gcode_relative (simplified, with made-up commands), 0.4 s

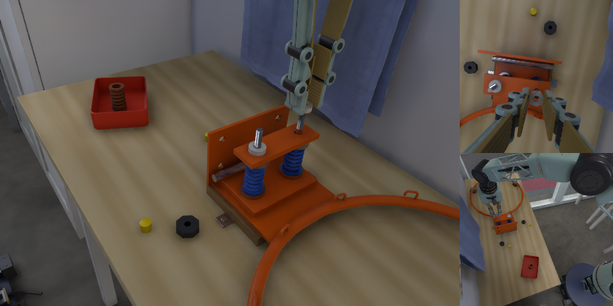R 689 756 195, 0 0 -100, 1 100 0, 23. Camera 1007 358 465, -61 50 -62, 60 80 5

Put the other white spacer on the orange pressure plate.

G91 G1 X0.3 Y0.3 Z-5.5 A0.0 B0.0 C0.0 S17.8
